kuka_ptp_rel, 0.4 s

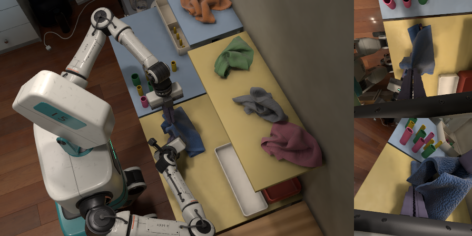R joints 71 26 -105 118 24 -40 16, 383 110 28, 32 69 -65, 88 3 47, 2. L joints 112 44 -104 118 -70 73 -15, 382 111 172, -2 -21 -98, 100 7 -3, 4. Torso joints 302. Base. Camera 267 -600 1515, 9 46 -88, 93 -35 -9

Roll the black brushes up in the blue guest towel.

R: GRIP(6.3)
L: GRIP(5.4)
